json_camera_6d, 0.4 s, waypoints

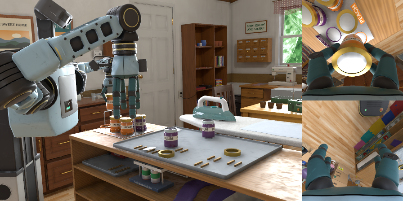R -59 20 781, 4 99 14, 4 -14 99, 112, tips 19 -66 131, 19 66 131, -19 66 131, -19 -66 131. L -241 -8 1875, 4 99 14, -99 6 -12, 51, tips 19 32 130, 19 -35 131, -19 -34 131, -19 32 131. Base. Camera 445, -4 -99 -14
{"right": {"position": [-0.059, 0.020, 0.781], "rotation": [-0.998, 0.035, 0.044, 0.039, -0.141, 0.989], "gripper": 0.112, "thumb": [0.019, -0.066, 0.131], "index": [0.019, 0.066, 0.131], "middle": [-0.019, 0.066, 0.131], "ring": [-0.019, -0.066, 0.131]}, "left": {"position": [-0.241, -0.008, 1.875], "rotation": [0.129, 0.137, -0.982, -0.991, 0.063, -0.122], "gripper": 0.051, "thumb": [0.019, 0.032, 0.130], "index": [0.019, -0.035, 0.131], "middle": [-0.019, -0.034, 0.131], "ring": [-0.019, 0.032, 0.131]}, "base": [0.000, 0.000, 0.000]}

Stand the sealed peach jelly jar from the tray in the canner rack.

{"right": {"position": [-0.057, 0.021, 0.780], "rotation": [-0.998, 0.034, 0.044, 0.039, -0.143, 0.989], "gripper": 0.112, "thumb": [0.019, -0.066, 0.131], "index": [0.019, 0.066, 0.131], "middle": [-0.019, 0.066, 0.131], "ring": [-0.019, -0.066, 0.131]}, "left": {"position": [-0.239, -0.009, 1.873], "rotation": [0.129, 0.138, -0.982, -0.991, 0.060, -0.122], "gripper": 0.036, "thumb": [0.019, 0.005, 0.121], "index": [0.019, 0.008, 0.114], "middle": [-0.019, 0.008, 0.114], "ring": [-0.019, -0.009, 0.114]}, "base": [-0.023, 0.007, 0.023]}
